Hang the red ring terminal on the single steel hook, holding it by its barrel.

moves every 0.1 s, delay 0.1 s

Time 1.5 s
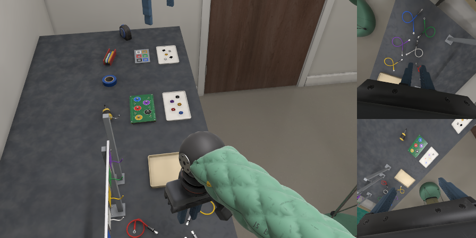C546 R485608463500600500547500588110e608574490 L502671340487599494408486463015e589589245

L477550525500511502497
L474548523501510502500
L471545523501510501500
L469540520501510501500
L468537518500510501500
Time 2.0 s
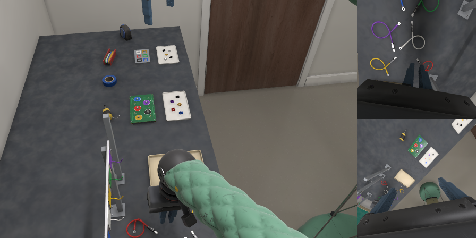C546 R485608463500600500547500588110e608574490 L488698352486599497403485482012e569592259

L468534515500509501500
L469530514500508501500
L476522511501506501500
L484514508501504501500
L492506504501502501500
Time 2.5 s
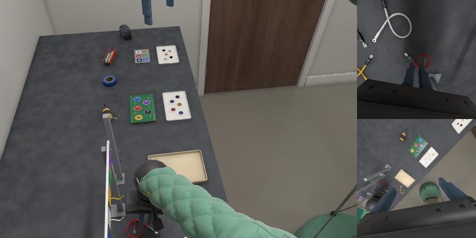C546 R485608463500600500547500588110e609574490 L473714359485599499401485496012e554597273

R503498500 L497500501500501500500
hold
hold
R502499501
L501498500
hold
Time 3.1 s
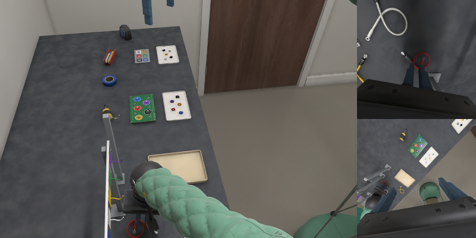C546 R485608463500600500547500588110e609574490 L472716360485599500401485497012e552598275

L502496501
L503496500
hold
L502498500
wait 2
L498500500
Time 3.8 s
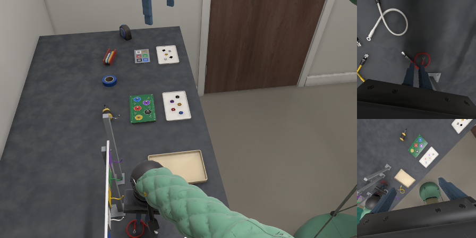C546 R485608463500600500547500588110e609574490 L472715360485599500401485497012e553598275

L495503500
L491507500500499500500
L488510499
L490512499500499498500
L492511500500499495500
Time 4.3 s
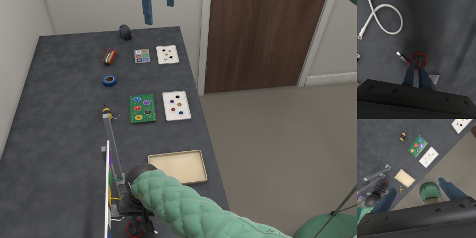C546 R485608463500600500547500588110e609574490 L468719360485599499401485496012e550600277

L496510501500500494500
L499508501500500495500
L501505502
L502503503500500498500
L502501502
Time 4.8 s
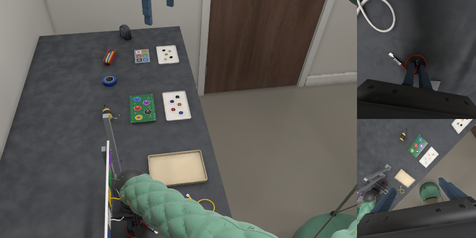C546 R485608463500600500547500588110e609574490 L465724360494600499400494495012e546604281

hold
L501500500501500500487
hold
L502500501500500500500
L501499501
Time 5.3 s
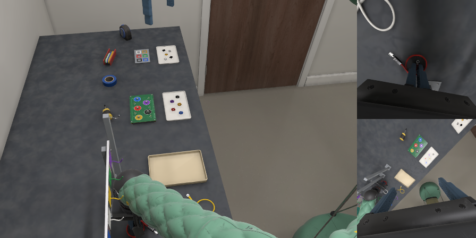C546 R485608463500600500547500588110e609574490 L465725360495600500400495495004e546605282

hold
hold
L504493500500500504500
L506487501499500508500
L508478502499501511500e506484502
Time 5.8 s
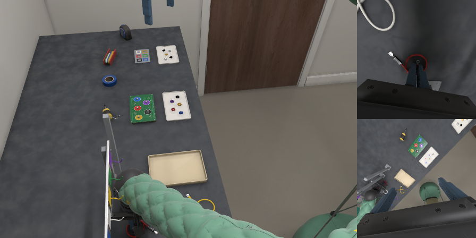C546 R485608463500600500547500588110e609574490 L466725360493600499400493495005e546604281

L510471505498502512500e508480502
L511462509498504512500e510478502
L510456513497507511500
L510451519495512510500
L510448524493517509500
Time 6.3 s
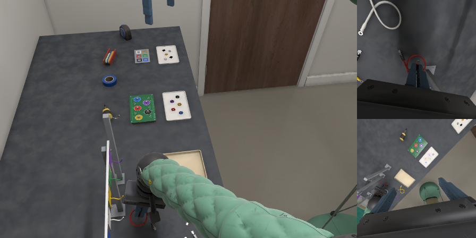C546 R485608463500600500547500588110e609574490 L470709364473596498404473502005e554591279

L509447531491524510500
L508450535488529511500
L507452538485532511500
L507452539482533512500e497486521
L505454539480534513500e493496517
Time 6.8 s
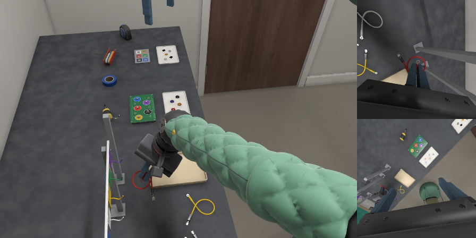C546 R485608463500600500547500588110e608574490 L474684380454589497421461548004e560576286

L504458536479532513500e490503513
L503460534477530513500e488505515
L502463532476527514500e487504517
L501467528478523513500e488503518
L501474523482518511500e489504515
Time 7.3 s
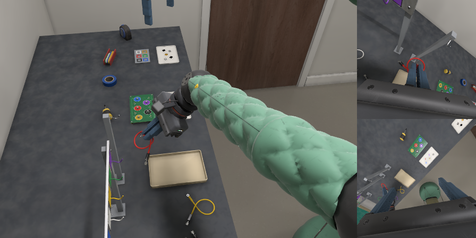C546 R485608462500600500547500588110e608574490 L475662398433574496471478593005e558574291

L501482515487512508500e490506510
L501487509491508506500e490507508
Le492507506
L502497501
L502498501500500500500
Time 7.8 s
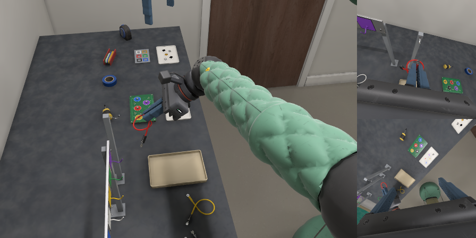C546 R485608463500600500547500588110e608574490 L475654405423564496492497600005e556575294

hold
hold
hold
hold
hold
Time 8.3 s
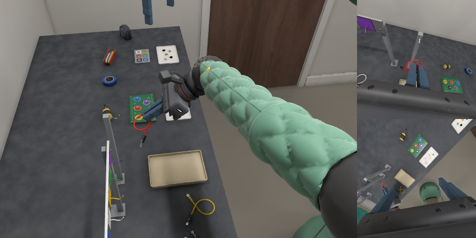C546 R485608463500600500547500588110e608574490 L475654406423564496493497600005e556575295

hold
hold
L497496500
L492494499
L486492498
